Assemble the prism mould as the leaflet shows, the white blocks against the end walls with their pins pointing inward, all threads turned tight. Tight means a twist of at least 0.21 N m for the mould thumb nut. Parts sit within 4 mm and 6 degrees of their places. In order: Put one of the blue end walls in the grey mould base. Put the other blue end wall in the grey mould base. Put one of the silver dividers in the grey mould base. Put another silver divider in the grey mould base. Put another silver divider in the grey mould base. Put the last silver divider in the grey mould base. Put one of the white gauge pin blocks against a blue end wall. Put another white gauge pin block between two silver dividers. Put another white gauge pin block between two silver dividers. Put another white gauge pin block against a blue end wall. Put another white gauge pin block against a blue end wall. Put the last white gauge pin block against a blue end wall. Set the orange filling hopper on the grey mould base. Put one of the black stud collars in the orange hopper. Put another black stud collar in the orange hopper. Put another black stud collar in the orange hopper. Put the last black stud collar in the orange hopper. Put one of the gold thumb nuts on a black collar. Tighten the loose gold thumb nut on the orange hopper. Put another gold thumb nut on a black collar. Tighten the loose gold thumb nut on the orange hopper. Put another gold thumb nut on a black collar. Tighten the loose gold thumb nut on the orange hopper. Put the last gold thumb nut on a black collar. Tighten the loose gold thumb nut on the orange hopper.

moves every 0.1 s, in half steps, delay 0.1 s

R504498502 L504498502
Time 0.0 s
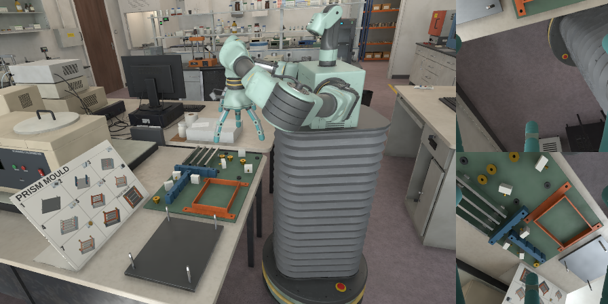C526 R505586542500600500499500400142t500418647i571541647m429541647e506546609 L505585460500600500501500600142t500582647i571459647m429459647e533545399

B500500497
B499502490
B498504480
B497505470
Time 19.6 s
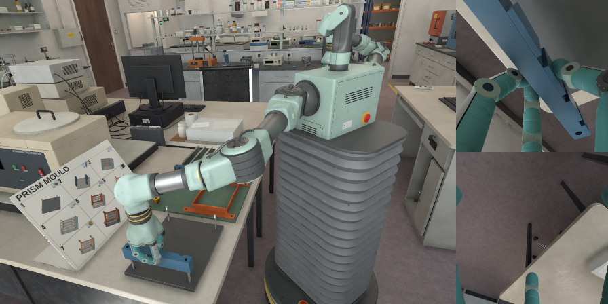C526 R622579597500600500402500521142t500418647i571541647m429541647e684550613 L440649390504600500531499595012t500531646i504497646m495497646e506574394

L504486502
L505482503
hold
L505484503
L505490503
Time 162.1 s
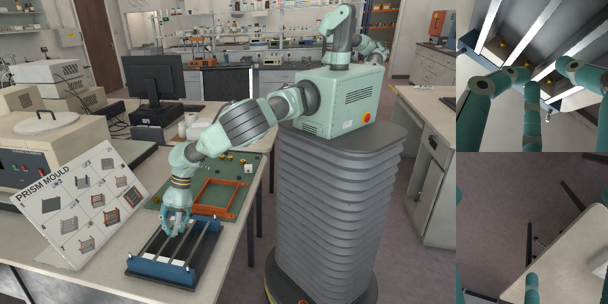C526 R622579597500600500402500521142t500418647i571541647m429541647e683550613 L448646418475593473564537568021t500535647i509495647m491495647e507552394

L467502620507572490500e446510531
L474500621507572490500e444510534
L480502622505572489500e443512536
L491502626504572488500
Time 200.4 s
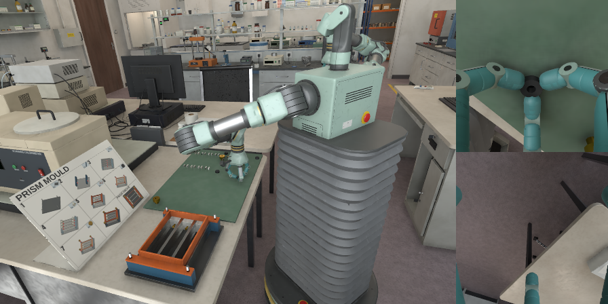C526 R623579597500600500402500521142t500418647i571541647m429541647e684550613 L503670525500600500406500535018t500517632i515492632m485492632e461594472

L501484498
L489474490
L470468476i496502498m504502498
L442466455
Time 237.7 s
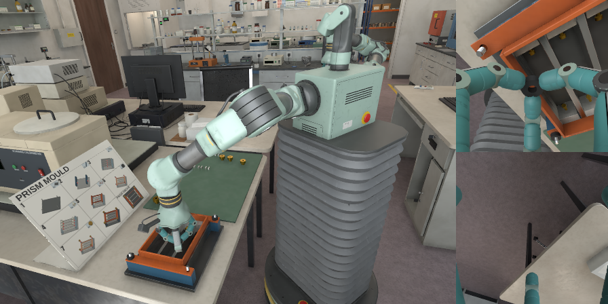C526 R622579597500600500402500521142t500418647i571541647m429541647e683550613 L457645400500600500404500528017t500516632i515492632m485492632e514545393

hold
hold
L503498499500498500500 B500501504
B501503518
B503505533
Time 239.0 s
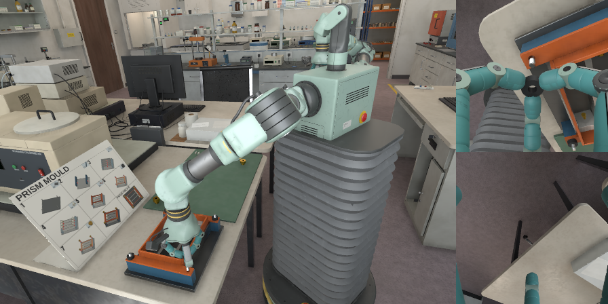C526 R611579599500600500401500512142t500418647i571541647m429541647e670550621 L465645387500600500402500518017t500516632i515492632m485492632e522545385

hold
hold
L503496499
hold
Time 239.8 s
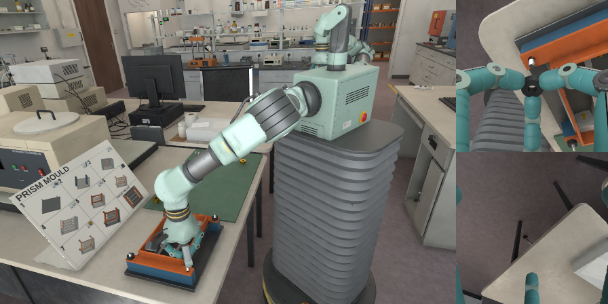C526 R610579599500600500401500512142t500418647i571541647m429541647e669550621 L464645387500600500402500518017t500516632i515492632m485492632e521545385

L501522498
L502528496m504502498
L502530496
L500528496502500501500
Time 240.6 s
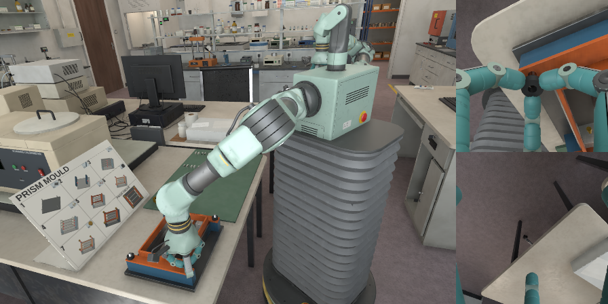C526 R610579599500600500401500512142t500418647i571541647m429541647e669550621 L464654386500600501402500518017t500517632i515493632m485492632e519550385

hold
hold
hold
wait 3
L502498496
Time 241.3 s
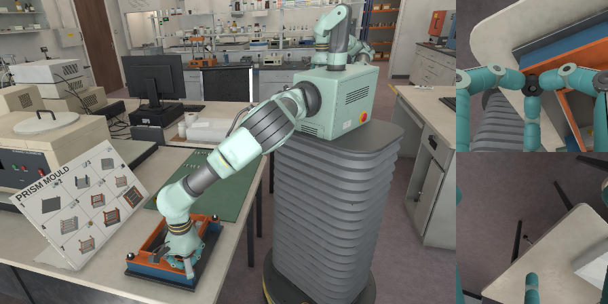C526 R610579599500600500401500512142t500418647i571541647m429541647e669550621 L464654386500600501402500518017t500516632i515492632m485492632e519551385

hold
hold
L503498499
hold
L503500499
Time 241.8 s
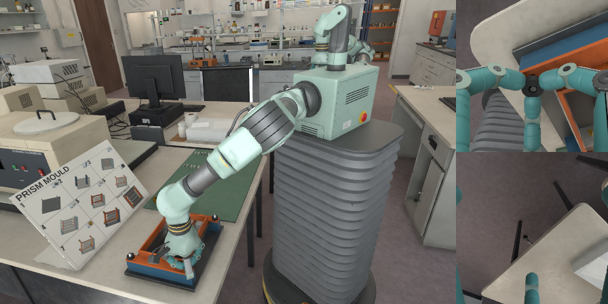C526 R610579599500600500401500512142t500418647i571541647m429541647e669550621 L464654386500600501402500518017t500516632i514492632m485492632e518551385

L503506499
L502512501499500502500
L502514501
L502512501
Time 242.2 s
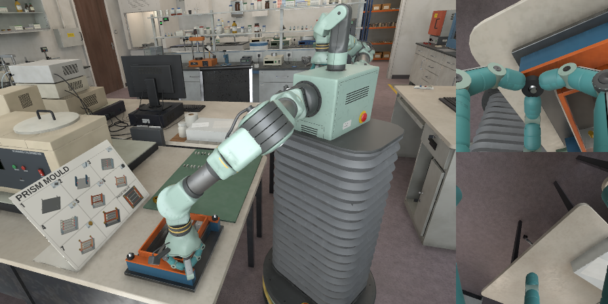C526 R610579599500600500401500512142t500418647i571541647m429541647e669550621 L464656386500600500402500518017t500516632i514492632m485492632e518552385

hold
hold
hold
hold
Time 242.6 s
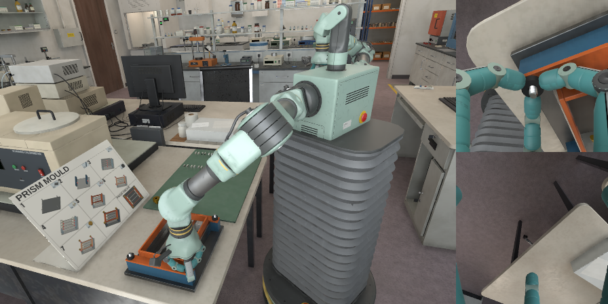C526 R610579599500600500401500512142t500418647i571541647m429541647e669550621 L464657386500600500402500518017t500516632i514492632m485492632e518553385

L503500499t500498499i498501499m502502499
Lt500499500i499500500m501500500
Lt500501500i501499500m499499500
L503496499t500503500i502499500m498499500
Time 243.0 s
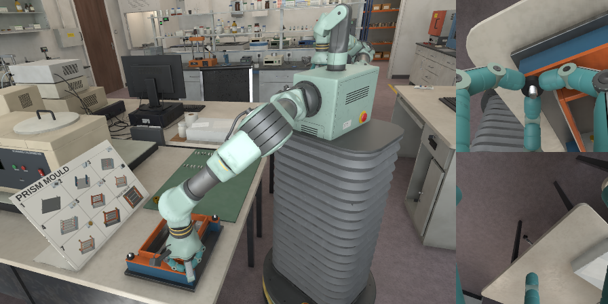C526 R610579599500600500401500512142t500418647i571541647m429541647e669550621 L464657386499600500402499518017t500516632i515492632m485492632e518553385

L503480499t500504500i504498500m496498500
L503462499t500507501i506497500m494497500
L501440498t500506500i505497500m495497500e519472498
L503430499
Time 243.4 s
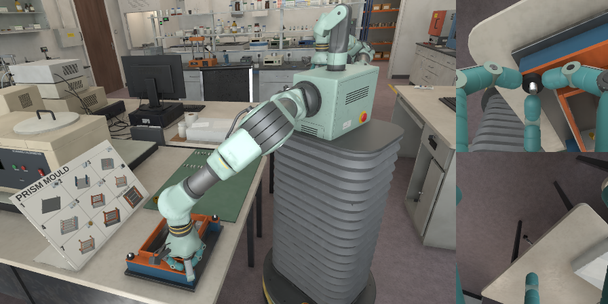C526 R610579599500600500401500512142t500418647i571541647m429541647e669550621 L464655386499600500402499518025t500521632i518490632m482490632e519551385

L502436501
L502450501
L502472501
hold
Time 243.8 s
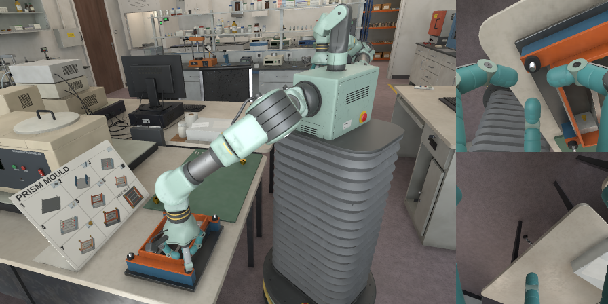C526 R610579599500600500401500512142t500418647i571541647m429541647e669550621 L464644386499600500402499518033t500525632i521488632m478488632e522545385

L503496499
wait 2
Lt500502503i502498503m498498503
Lt500514511i513492511m488492511
Lt500534516i531482516m470482516
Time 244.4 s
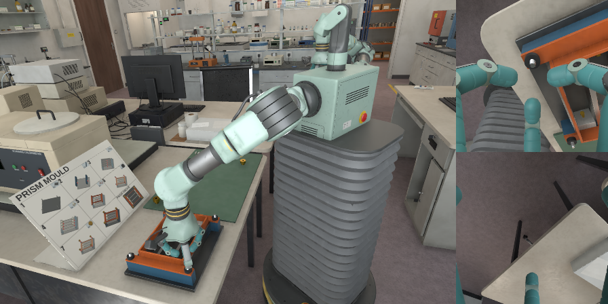C526 R610579599500600500401500512142t500418647i571541647m429541647e669550621 L464643386500600500402500518034t500525633i522488633m478488633e522544385

Lt500548511i541477512m460477512
Lt500538504i536479504m463479504
Lt500525498i523487498m477487498
Lt500511498
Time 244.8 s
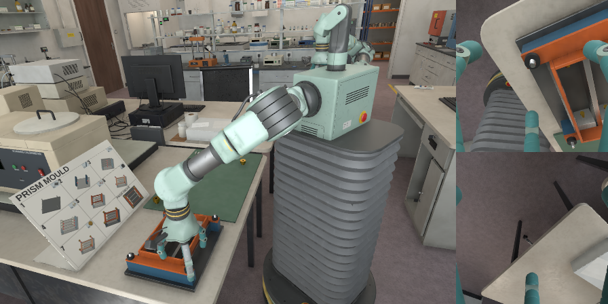C526 R610579599500600500401500512142t500418647i571541647m429541647e669550621 L464643386500600500402500518124t500571649i561465649m440465649e522544385

hold
hold
hold
hold
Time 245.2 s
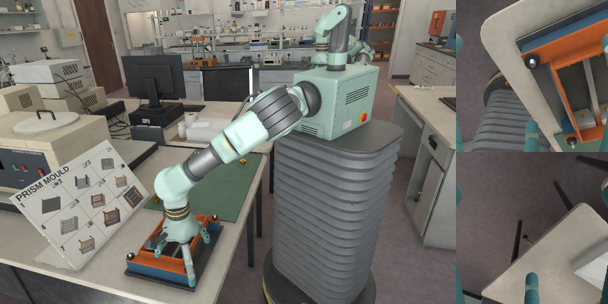C526 R610579599500600500401500512142t500418647i571541647m429541647e669550621 L464643386500600500402499518142t500582647i571459647m430460647e522544385

L494490515500492500500t500490500i493504500m507504500
L484486535500482500500t500488500i489506500m510506500
L469486569500466500500t500489500m510506500
L456490594500452500500t500492499i491505499m509505499e448502518
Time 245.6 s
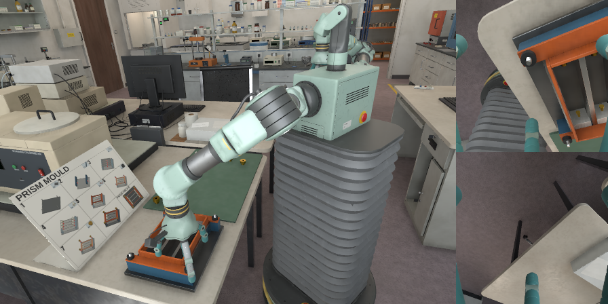C526 R610579599500600500401500512142t500418647i571541647m429541647e669550621 L463642388499600500401499514132t500574647i564463647m436463647e521544386

L445498616500442500500t500494500i490506500m510505500e434514523
L441502623500436500500t500495500i490506500m510506500
L440506626500436500500t500495500i489506500m511506500
L441506627500434500500t500493500i490506500m510506500
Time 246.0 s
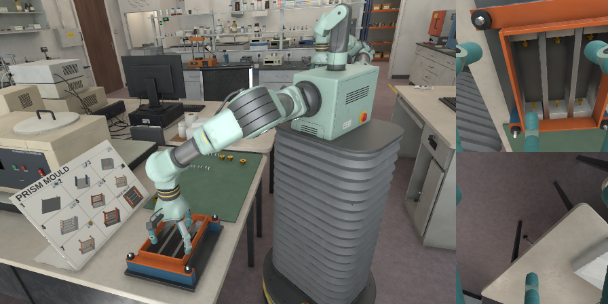C526 R610579599500600500401500512142t500418647i571541647m429541647e669550621 L454642406500600500402500482108t500565647i553470647m448469647e511545389

L441506627500434500500t500492500i490506500m510506500
L441506627502434501500t500492500i489506500m510506500
L441506627502434501500t500491500i490506500m510506500e417556552
L440506626502434501500t500491500i490506500m510506500
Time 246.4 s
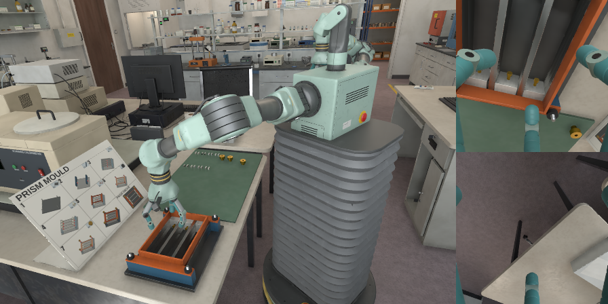C526 R610579599500600500401500512142t500418647i571541647m429541647e669550621 L443643429500600499416500446084t500556647i541477647m459476647e495550397

L440506626500436500500t500491500i490506500m510506500
L441506625500436500500t500489500i489506500m511506500
L442508626500436500500t500488500i495502500m505503500
L443508624502436501500t500488500i495502500m505503500
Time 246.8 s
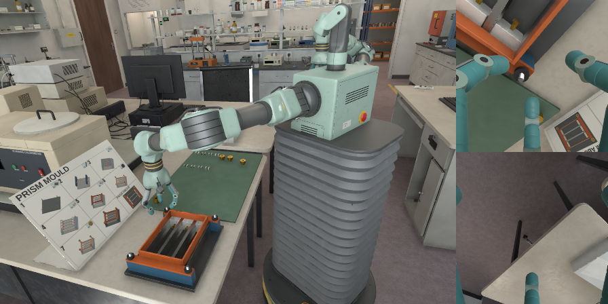C526 R610579599500600500401500512142t500418647i571541647m429541647e669550621 L432645451500600500443500418058t500545647i529483647m471483647e481561408

L446512618502438501500t500487500
L448518610500442500500t500497499i495504499m506503499
L454526598500450500500t500497500i499501500m501500500
L462536584499458502500t500497499i498502499m502501499
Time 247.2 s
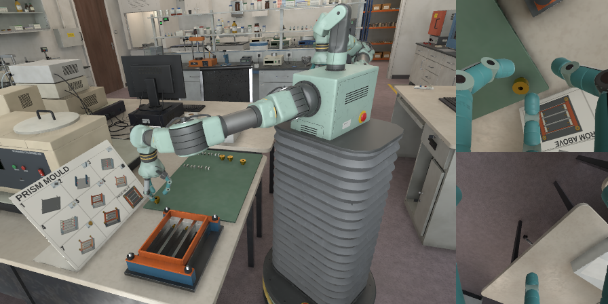C526 R610579599500600500401500512142t500418647i571541647m429541647e670550621 L422648472501600500477500403041t500531647i524486647m476486647e470571424

L475540557499470502500t500492499i494503498m505503498
L487538534501482503500t500499500i499500500m500501500
L495524513t500500501i502499501m498499501
Lm496498501
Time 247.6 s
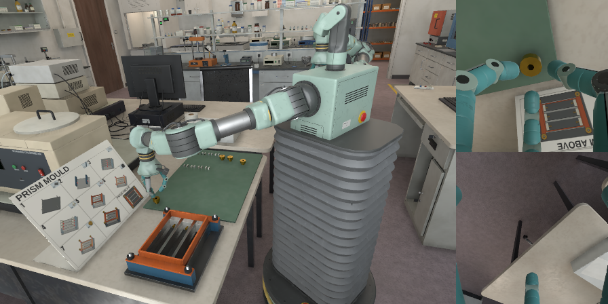C526 R610579599500600500401500512142t500418647i571541647m429541647e670550621 L416655484501600500498500400032t500526646i520488645m480488645e464579436

hold
hold
hold
L501514498
L501530498
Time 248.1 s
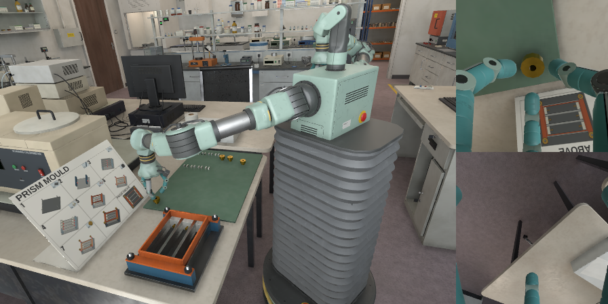C526 R610579599500600500401500512142t500418647i571541647m429541647e670550621 L415656485500600500499500400039t500528647i523487647m476486646e464579436

L503540499
L503534499
L503520499
hold
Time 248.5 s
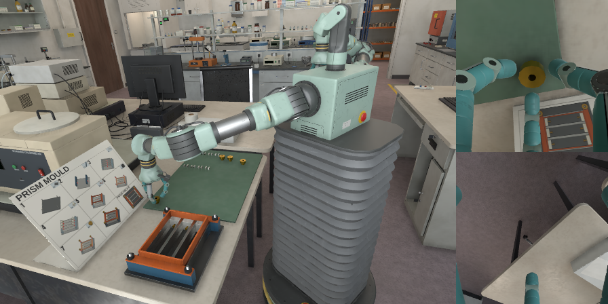C526 R610579599500600500401500512142t500418647i571541647m429541647e670550621 L415662485500600500499500400039t500528647i523487647m476486646e464582438

L503500499500500500500
hold
hold
Lt500495499i496502500m503502500
Lt500494499i491505500m510505500
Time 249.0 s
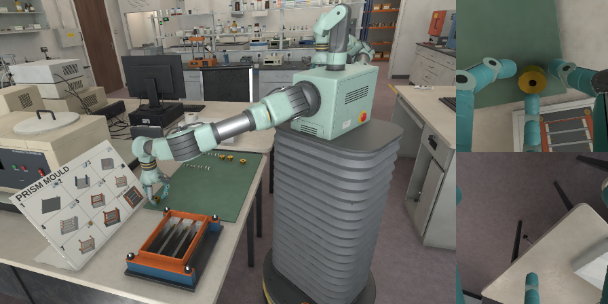C526 R610579599500600500401500512142t500418647i571541647m429541647e670550621 L416664485500600500499500400039t500528647i523487647m476486646e464583438

Lt500494500i495503500m509505500
Lt500495500i495503500m504502500
Lt500496501i499500500m499500500
Lt500494498i491505496m508505496
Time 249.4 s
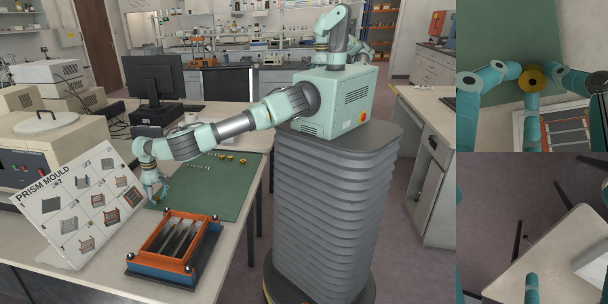C526 R610579599500600500401500512142t500418647i571541647m429541647e670550621 L415664485500600500499500400026t500522647i518490647m482490647e464583438

Lt500483492i477513486m524514486
Lt500481489i474516482m528516482
L503494499t500482490i477514485m525514485
L503484499t500483491i478513487m523513486
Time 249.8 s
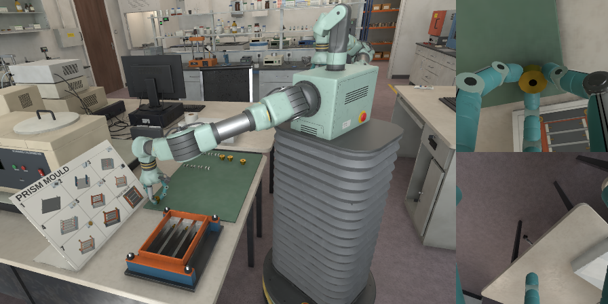C526 R610579599500600500401500512142t500418647i571541647m429541647e670550621 L415664485500600500499500400022t500520646i516490646m484491646e464583438

L505474496500498500500i478514486
L514460482500486500500t500481490i477515485m525514484
L526450462500470500500
L542440436500452500500t500480489i475516483m526515482
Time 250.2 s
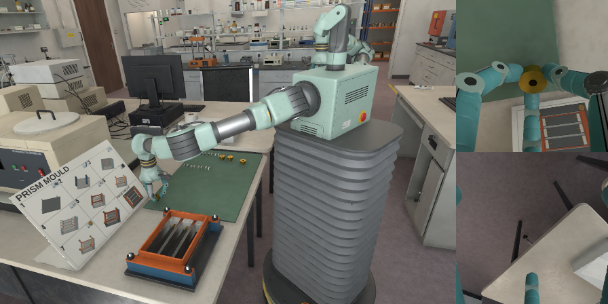C526 R610579599500600500401500512142t500418647i571541647m429541647e670550621 L416660483500600500503500400022t500520646i516490646m484490646e465581436

L555434416500436500500t500477487i472517480m529517479
L563432404500428500500t500474485i469519476m532519476
L565436403501424498500t500473483i467520473m534520473
L559448411501430498500
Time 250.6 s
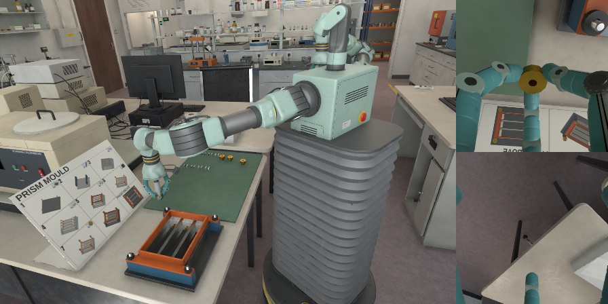C526 R610579599500600500401500512142t500418647i571541647m429541647e670550621 L425649469499600500540500408021t500520646i516490646m485490646e471571422

L554462422501438498500t500473483e547450439
L539484441498454499500t500472483i466521472m534521472
L526500462500470500500i465522471m535522471
L515508479500484500500t500471482i465522470m535522470
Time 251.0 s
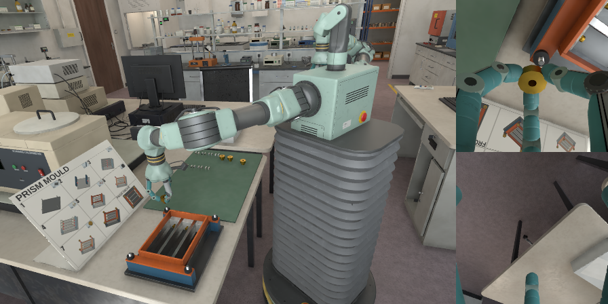C526 R610579599500600500401500512142t500418647i571541647m429541647e670550621 L434644456500600500569500428021t500519645i516490646m485490646e480561409

hold
hold
hold
L501504498499500497500
L499512497
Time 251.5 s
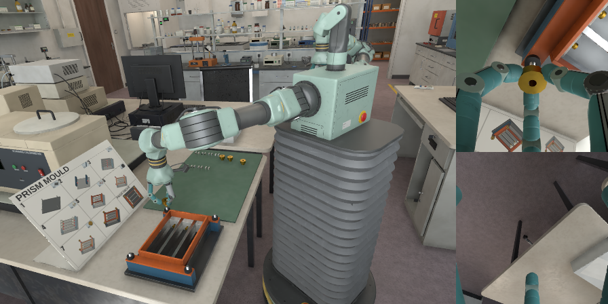C526 R610579599500600500401500512142t500418647i571541647m429541647e669550621 L435645454500600500572500431021t500519645i515490646m485490646e482560408

L500518500
L500516500
hold
L503502499
